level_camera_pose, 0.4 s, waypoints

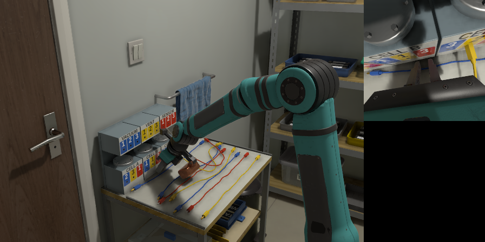R -102 746 1291, -46 83 31, 56 0 83, 20. Base. Camera 769, -1 39 92, 100 2 0
R475687573454583531556500583020 B500500500

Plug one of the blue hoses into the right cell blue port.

R470688552447585507514500599020
